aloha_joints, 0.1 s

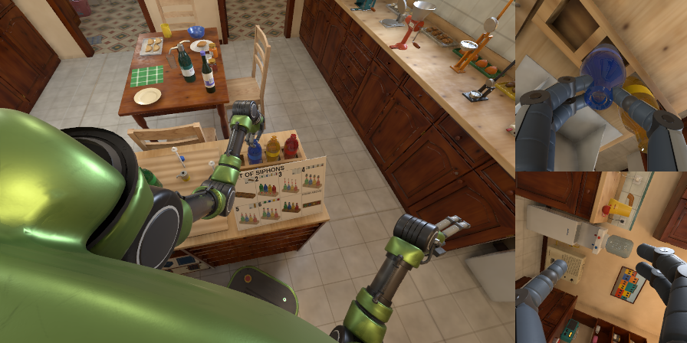R joints 9 -7 122 -34 -92 19, 514 -436 300, 64 -73 -24, 42 7 90, 80, tips 0 -49 146, 12 48 147, -12 48 147. L joints 13 25 82 14 -74 157, 654 326 195, -7 0 -100, 98 -18 -7, 19, tips 0 18 145, 12 -18 146, -12 -17 146. Torso joints 793. Base. Camera 97 32 934, 47 24 -85, 45 -89 0
[0.221, 0.435, 1.434, 0.248, -1.291, 2.744, 0.15, 0.000, 0.018, 0.145, 0.012, -0.018, 0.146, -0.012, -0.017, 0.146, 0.152, -0.115, 2.123, -0.597, -1.612, 0.340, 0.63, 0.000, -0.049, 0.146, 0.012, 0.048, 0.147, -0.012, 0.048, 0.147, 0.793, 0.000, 0.000, 0.000]

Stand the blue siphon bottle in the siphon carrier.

[0.220, 0.436, 1.431, 0.248, -1.289, 2.743, 0.03, 0.000, -0.005, 0.135, 0.012, 0.003, 0.138, -0.012, 0.003, 0.137, 0.152, -0.115, 2.123, -0.596, -1.611, 0.341, 0.63, 0.000, -0.048, 0.146, 0.012, 0.049, 0.147, -0.012, 0.049, 0.147, 0.793, 0.000, 0.000, 0.000]
